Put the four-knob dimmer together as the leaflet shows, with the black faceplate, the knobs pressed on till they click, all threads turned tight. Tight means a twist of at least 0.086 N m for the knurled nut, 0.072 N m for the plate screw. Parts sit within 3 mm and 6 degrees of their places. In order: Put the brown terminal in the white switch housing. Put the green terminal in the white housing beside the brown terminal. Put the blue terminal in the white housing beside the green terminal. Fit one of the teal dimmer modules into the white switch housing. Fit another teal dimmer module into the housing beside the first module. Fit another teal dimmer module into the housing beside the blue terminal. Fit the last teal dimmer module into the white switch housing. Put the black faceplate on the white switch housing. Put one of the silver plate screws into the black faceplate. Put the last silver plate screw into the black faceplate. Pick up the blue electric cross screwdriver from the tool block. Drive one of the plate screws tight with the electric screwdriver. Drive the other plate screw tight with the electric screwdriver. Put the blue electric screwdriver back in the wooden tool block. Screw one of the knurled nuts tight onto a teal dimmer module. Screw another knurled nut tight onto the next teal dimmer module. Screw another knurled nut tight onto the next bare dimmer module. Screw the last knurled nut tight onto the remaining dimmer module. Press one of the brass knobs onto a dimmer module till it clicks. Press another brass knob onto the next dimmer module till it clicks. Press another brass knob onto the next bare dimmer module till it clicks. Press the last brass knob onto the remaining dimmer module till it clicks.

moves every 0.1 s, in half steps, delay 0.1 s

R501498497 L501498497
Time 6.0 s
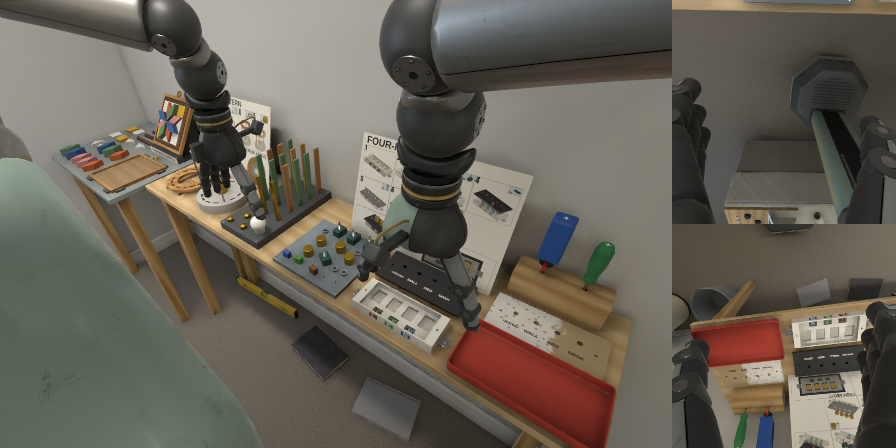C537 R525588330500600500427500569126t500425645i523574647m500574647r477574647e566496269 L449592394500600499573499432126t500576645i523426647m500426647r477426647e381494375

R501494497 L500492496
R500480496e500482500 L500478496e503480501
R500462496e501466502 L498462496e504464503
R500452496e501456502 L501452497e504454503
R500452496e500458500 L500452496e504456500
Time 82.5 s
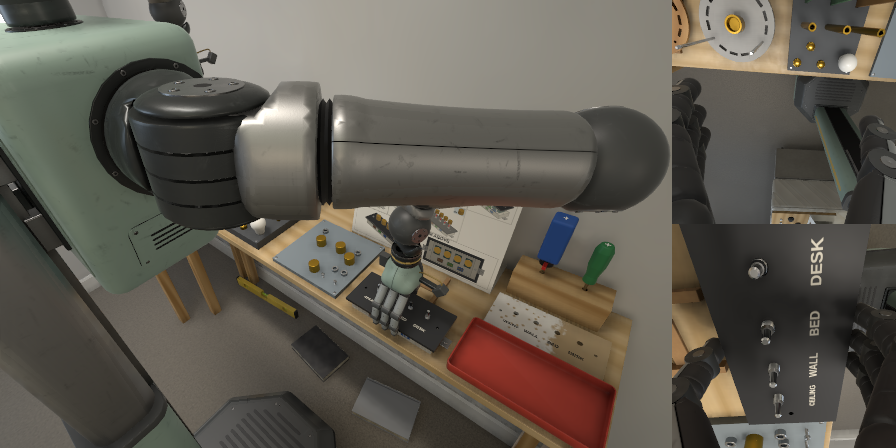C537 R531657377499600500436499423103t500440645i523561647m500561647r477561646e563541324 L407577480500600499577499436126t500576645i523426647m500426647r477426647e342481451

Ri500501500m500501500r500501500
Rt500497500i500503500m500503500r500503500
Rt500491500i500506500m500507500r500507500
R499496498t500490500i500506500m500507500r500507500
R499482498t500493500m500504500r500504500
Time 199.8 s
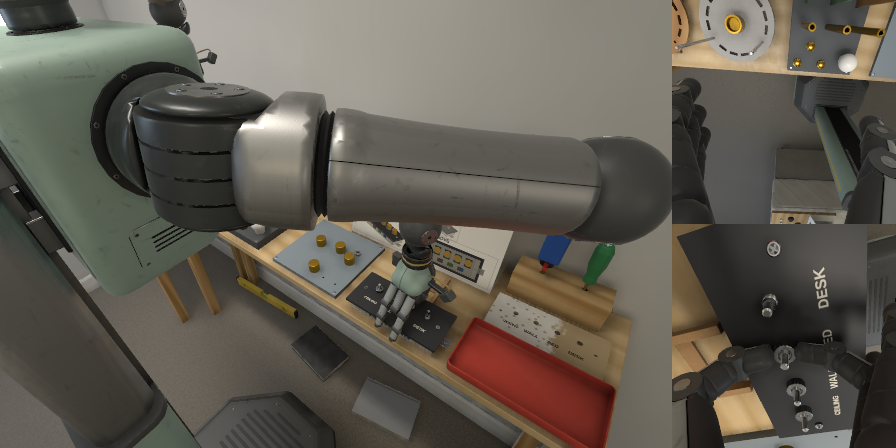C537 R537658376501600499423500436016t500483629i523585643m500516632r477580645e562546319 L407577480500600499577499436126t500576645i523426647m500426647r477426647e342481451

Rt500496500i500506496m500504499r500507496
Ri500508495m500505499r500513492
Ri500509494m500503500r500516490
R499494498i500509494m500501500r500514491
R499476498500502500500r500511492
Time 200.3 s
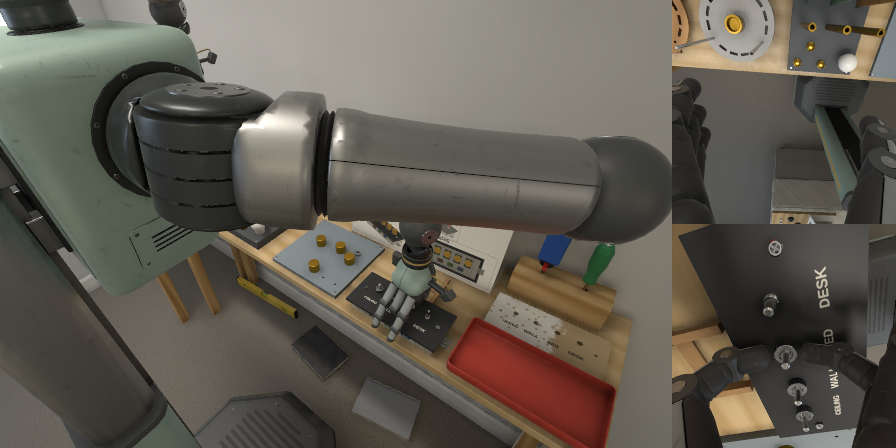C537 R537658376501600499423500436024t500479628i523593637m500520630r477593637e562546319 L407577480500600499577499436126t500576645i523426647m500426647r477426647e342481451

R495456504500504500500m500499500r500507494
R480458533498512501500i500506495
R463472568499520503500i500506495r500502498
R454486590499526503500e490504602
R451494594498526501500r500501499e484506607
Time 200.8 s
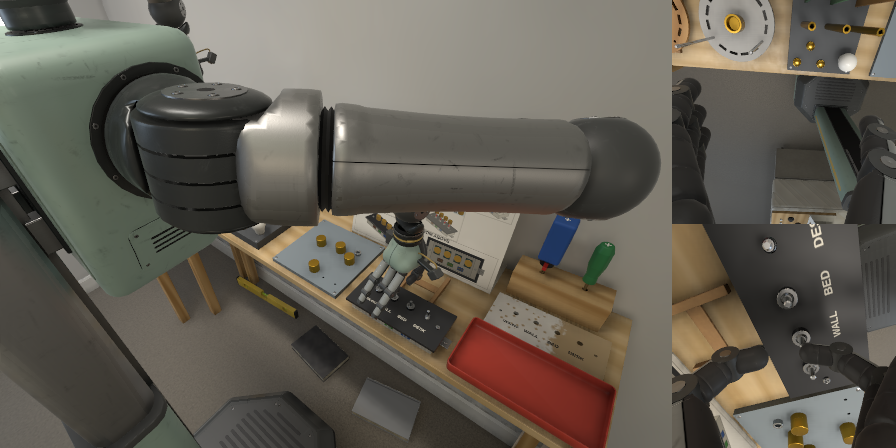C537 R531650386499600499416499445023t500479629i523601631m500520630r477602630e562543326 L407577479500600499577499436126t500576645i523426647m500426647r477426647e342481451

R450496592498526501500e476512604
R449498590499526503500i500501499e469516598
R445500590500526504500e463518595
R441502587502526504500e459516588
R445512585501526502500
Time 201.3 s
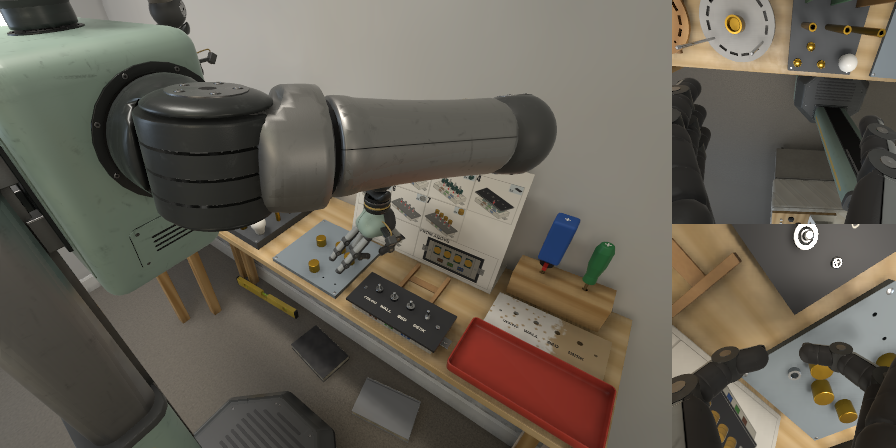C537 R517649412496600498405496468023t500479629i523602630m500519630r477602629e555547353 L407577480500600499577499436126t500576645i523426647m500426647r477426647e342481451

R453522579501524502500
R470532554501516502500
R488538521
R498526505502502499500
hold
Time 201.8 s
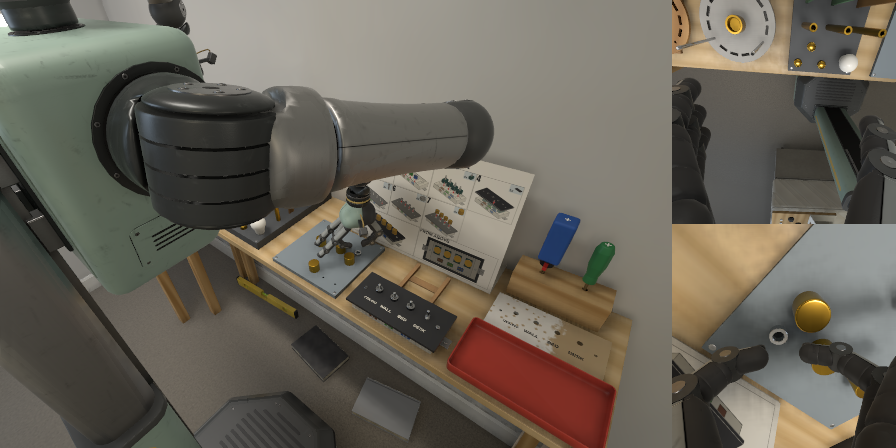C537 R507657427495600498402495482023t500479629i523601630m500519630r477602629e545553369 L407577480500600499577499436126t500576645i523426647m500426647r477426647e342482450

hold
hold
R502512499501500502500
R503524501
R502528499
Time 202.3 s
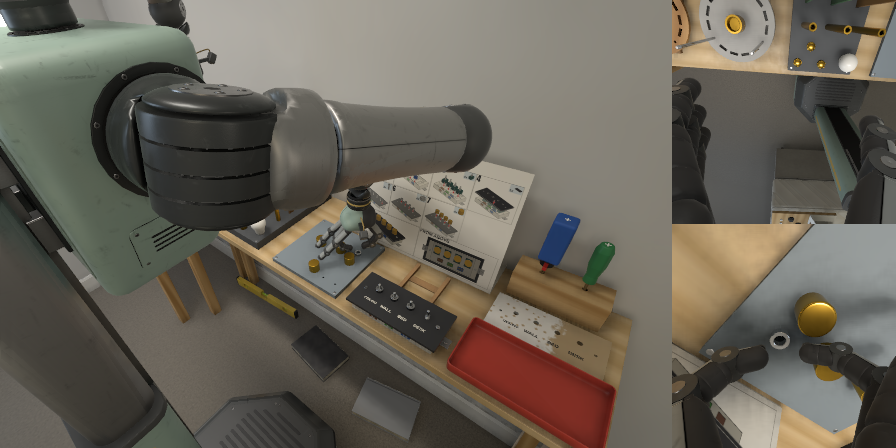C537 R508660428494600499402494483023t500479629i523601630m500519630r477602629e544555369 L407577480500600499577499436126t500576645i523426647m500426647r477426647e342482450

R502524499
R501514497
hold
hold
Rt500501500m500498500
Rt500505500m500495500
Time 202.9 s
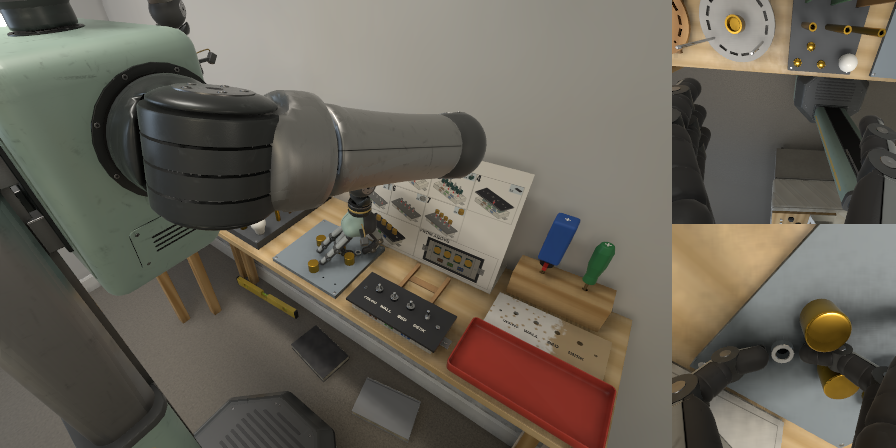C537 R508664428494600499402494483023t500479629i523601630m500519630r477602629e543557370 L407577480500600499577499436126t500576645i523426647m500426647r477426647e342482450

hold
Rm500495500
Rt500503500m500495500
Rt500500499i500501499m500497499
Rt500503498i500498501m500493496r500496503
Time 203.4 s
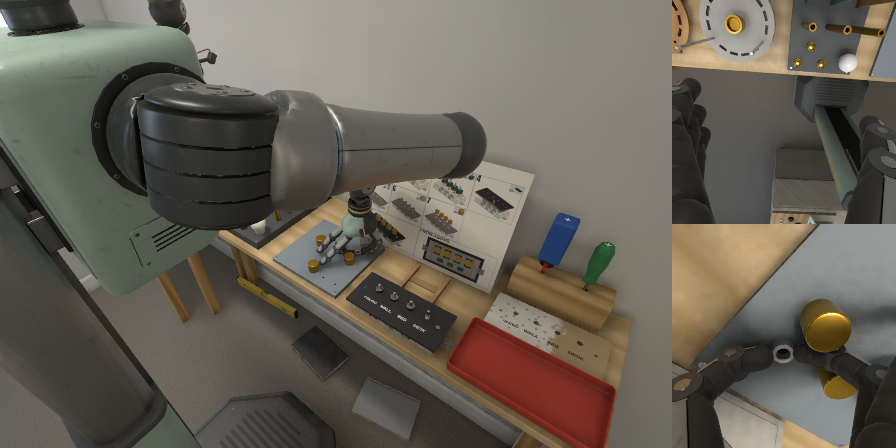C537 R508664428494600499402494483014t500483629i523601630m500515631r477602629e543557370 L407577480500600499577499436126t500576645i523426647m500426647r477426647e342482450

Rt500506496i500495504m500488492r500494505
R499494498t500507496i500493506m500488493r500494505
R499476498t500509496i500494504m500487494r500494505
R502456495500498500500i500496503r500494505
R511442477500490500500i500497502r500493505
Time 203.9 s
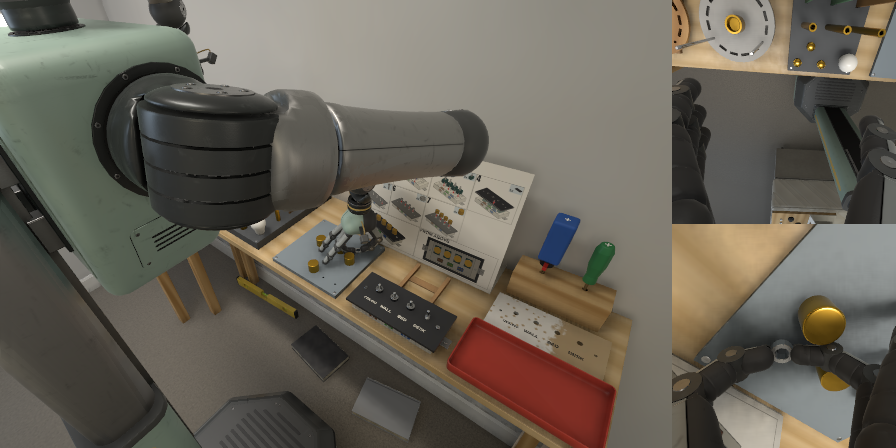C537 R508661428494600499402494483012t500483628i523592638m500513630r477595635e543556370 L407577480500600499577499436126t500576645i523426647m500426647r477426647e342482450

R524440453500480500500i500495503m500487493r500493504
R542456430500474500500i500497502r500493504
R553480415500472500500i500497502r500493504e543472431
R559494408497472499500i500497502r500493504e540478424
R558496411497472499500i500498501r500493504e534482422
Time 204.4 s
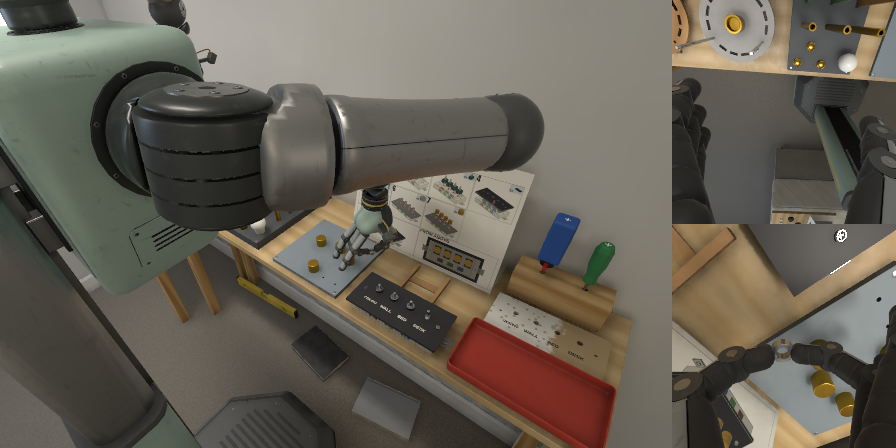C537 R517650414495600498407495465012t500483629i523588641m500513630r477586641e554547356 L407577480500600499577499436126t500576645i523426647m500426647r477426647e342481450

R552500409500470500500r500494503e530486418
R552500407500470500500e527480412
R550498408500472500500i500498501r500497501
R551498410498472501500
R553500409498472501500
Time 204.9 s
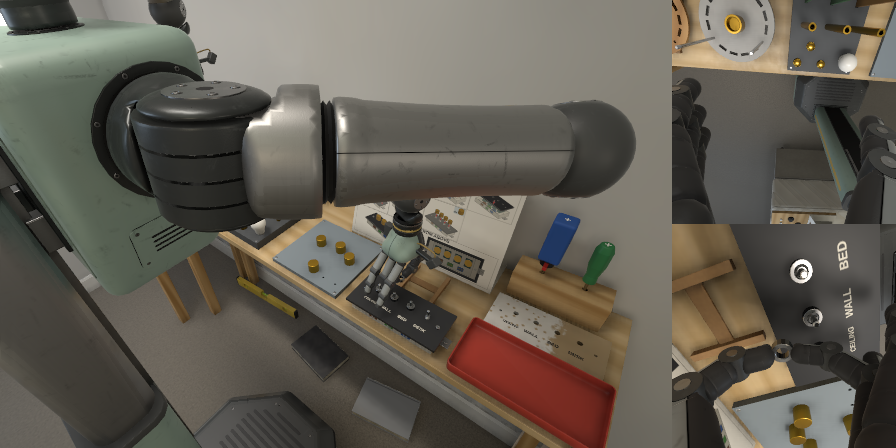C537 R533650387496600496422495438012t500483629i523585642m500513630r477578645e562542333 L407577480500600499577499436126t500576645i523426647m500426647r477426647e342481451

R547502416500472500500i500498501
R538504431500478500500
R525506451500486500500
R512502474500492500500i500498501
hold
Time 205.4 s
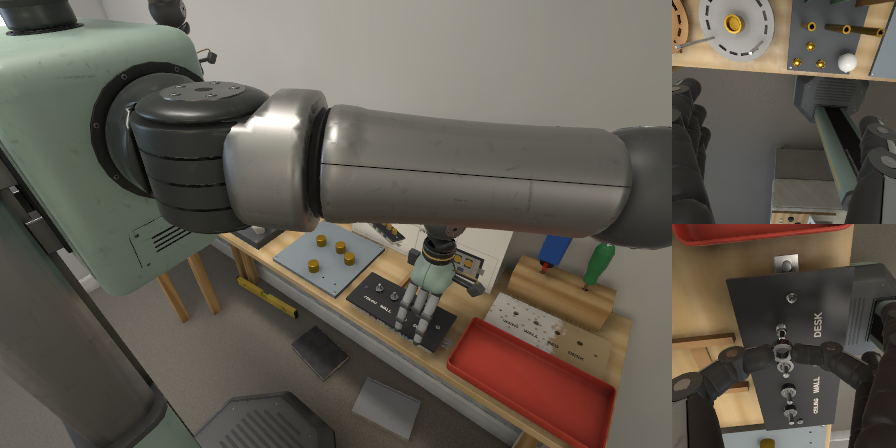C537 R544651369497600495435494424012t500483629i523583643m500513630r477577645e563540312 L407577479500600499577499436126t500576645i523426647m500426647r477426647e342481451

hold
hold
R500508500
R500516500
R499520498
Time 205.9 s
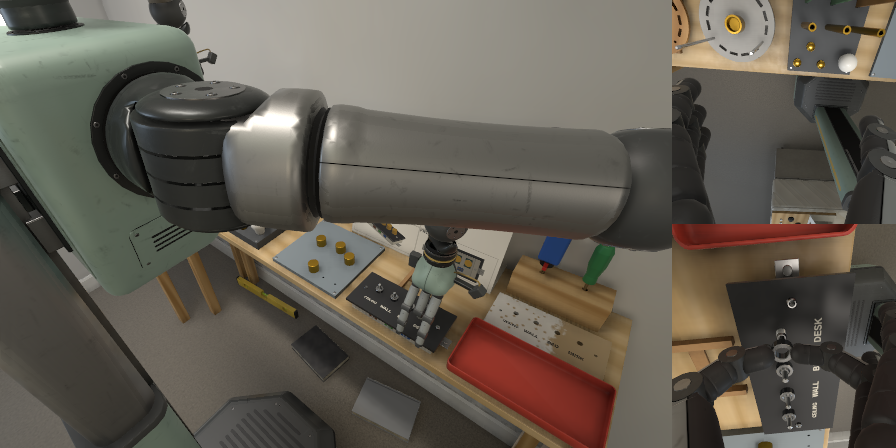C537 R544652369497600495436494424012t500483629i523582644m500513630r477577645e562541311 L407577480500600499577499436126t500576645i523426647m500426647r477426647e342481451

R499518498
R497514499
R497510499
R499508498
R499506498
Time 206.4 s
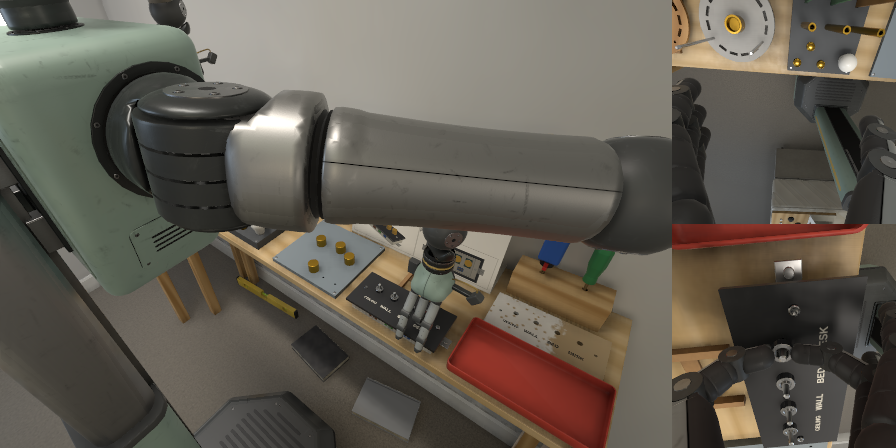C537 R544656369497600495436494424012t500483629i523582644m500513630r477577645e562543312 L407577480500600499577499436126t500576645i523426647m500426647r477426647e342481451

hold
R499500498
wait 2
Rt500505498m500493497
R499498498t500500499m500499500
Rt500499500m500501500
Rt500499500
Rt500499500m500501500
Rt500498500m500501500
Rt500496500m500503500
R495498498m500503500
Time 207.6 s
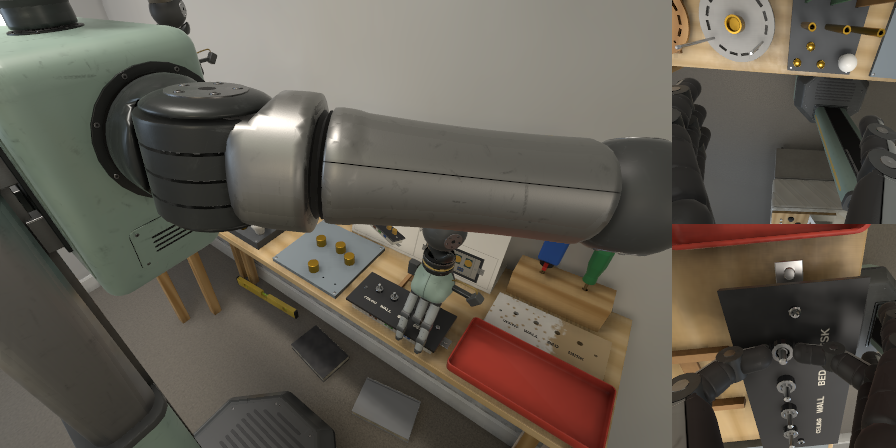C537 R544657369497600495436494424016t500481629i523582644m500515631r477577645e562543313 L407577480500600499577499436126t500576645i523426647m500426647r477426647e342481451

R478500501505500496500t500498500i500504498m500503500r500505498
R469500499507500492500t500501500i500512493r500515492
R499500478506500495500t500501500i500512492r500517491e497496475
R539500464t500502500i500509494r500513492e498484457
R551500481i500504497e500488480
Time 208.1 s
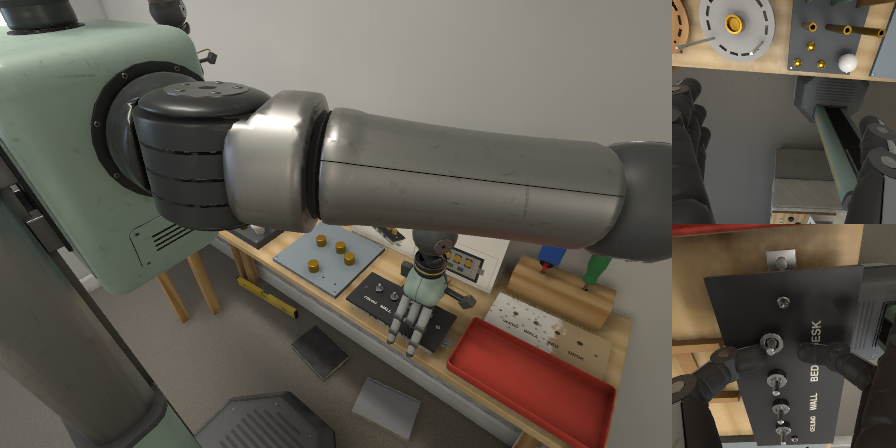C537 R543657368501600500436500423023t500477630i523592638m500518631r477592638e562543310 L407577480500600499577499436126t500576645i523426647m500426647r477426647e342481451

R536502516t500504499i500508494r500503497e502500519
R495498542t500502500i500506495
R456498543i500507494
R444498517i500504497r500506495
R461498483i500507494m500496499
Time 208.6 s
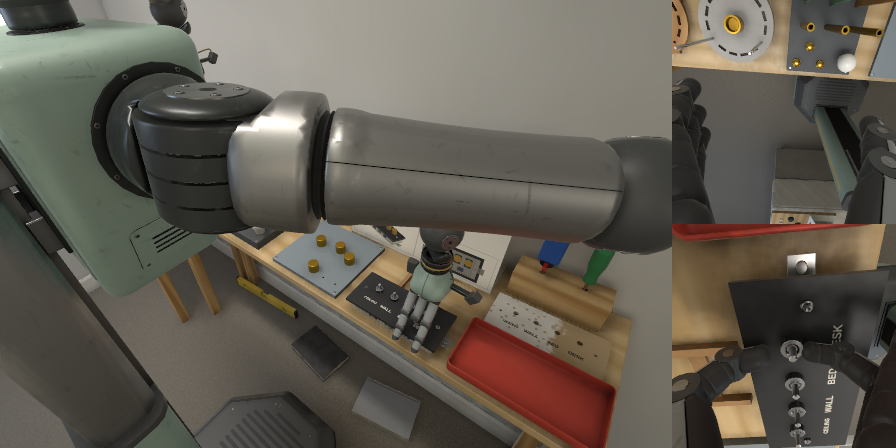C537 R545657372500600499436499423023t500481629i523596635m500521632r477592638e562543313 L408577479500600499577500436126t500576645i523426647m500426647r477426647e342481451

R504498456i500504497
R542498454t500499500i500503497
R558502477r500505496
R537504514t500502499
R495500542
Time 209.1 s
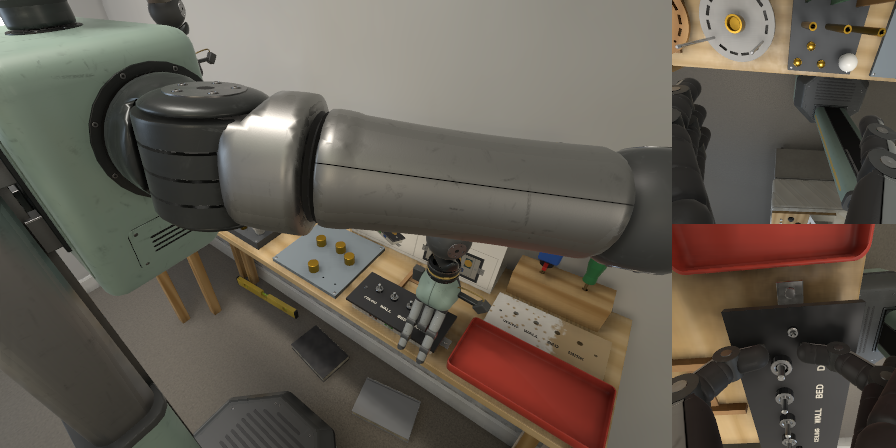C537 R548657367500600499436500423021t500479630i523602630m500518631r477594636e562543307 L407577479500600499577499436126t500576645i523426647m500426647r477426647e342481451

R456498543e505504553
R441496516r500504497
R460496486
R504498456r500504497
R542500454r500504496
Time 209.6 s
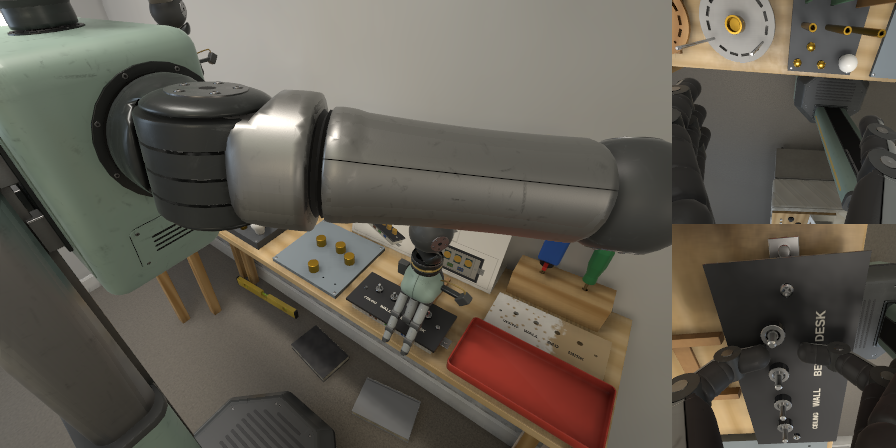C537 R540657370500600499436500423021t500480629i523602629m500518631r477598633e562544313 L407577480500600499577499436126t500576645i523426647m500426647r477426647e342481451

R553502477r500504496
R537502514t500503499
R496500544r500502498
R457498544
R441498516e502504528
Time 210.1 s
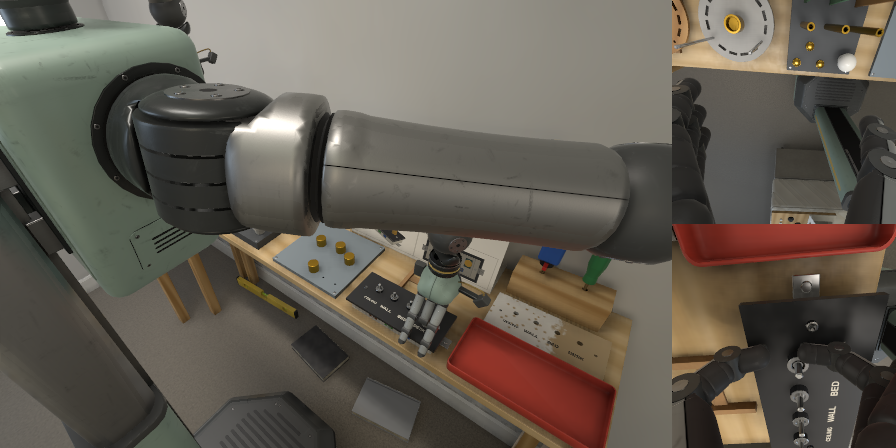C537 R548658370500600499436499423021t500480629i523602629m500518631r477598633e562543311 L408577479500600499577500436126t500576645i523426647m500426647r477426647e342481451

R457498485r500502498
R502498457
R543498455r500503497
R556502478t500501499
R539504513r500505496
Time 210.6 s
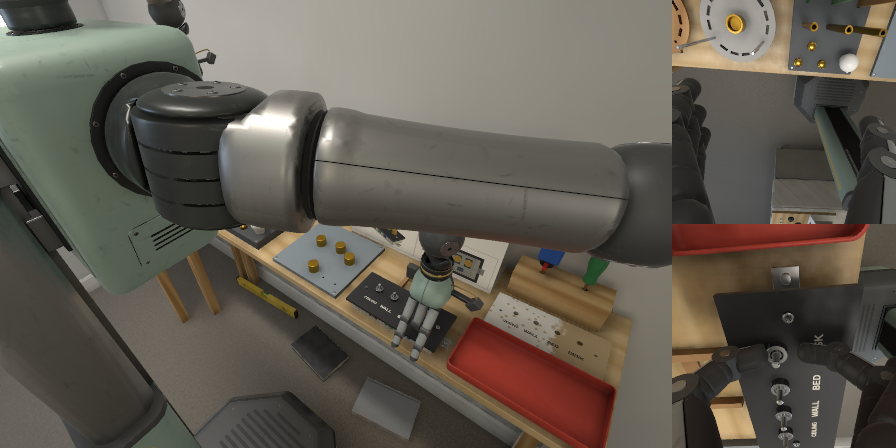C537 R544657367501600500436500423022t500478630i523602629m500518631r477595636e562543308 L406577480500600499577499436126t500576645i523426647m500426647r477426647e342481451

R495500542
R456498543
R441496516r500504496
R459496484r500504496e500498496
R502498457
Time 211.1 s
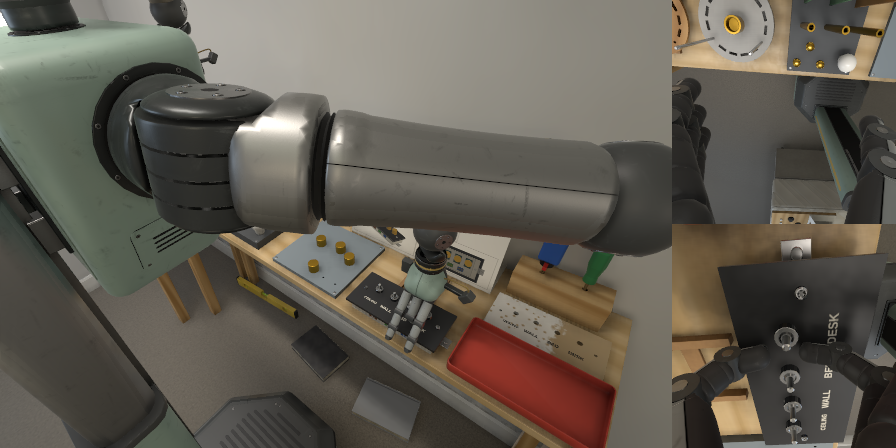C537 R541658372500600499436499423021t500480629i523602629m500519631r477599632e562544314 L407577480500600499577499436126t500576645i523426647m500426647r477426647e342481451

R543500455
R555502476
R537502514
R495500542
R456498543
